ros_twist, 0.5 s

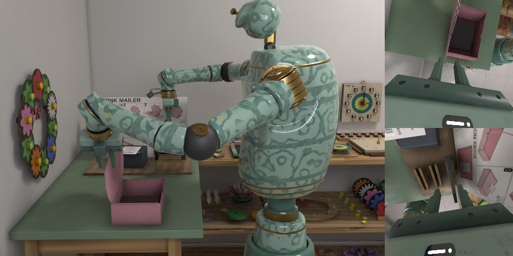R 420 -460 183, -1 1 -100, 3 -100 -1, 40. L 565 229 218, -1 -50 -87, -100 1 0, 26. Base. Camera 315 1429 600, 0 -97 -22, -100 0 -1

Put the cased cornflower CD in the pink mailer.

right_twist: {linear: {x: -0.002, y: -0.012, z: 0.001}, angular: {x: 0.00, y: 0.00, z: -0.03}}
right_gripper: {position: 0.040}
left_twist: {linear: {x: 0.000, y: 0.000, z: 0.000}, angular: {x: 0.00, y: 0.00, z: 0.00}}
left_gripper: {position: 0.026}
cmd_vel: {linear: {x: 0.000, y: 0.000}, angular: {z: 0.000}}
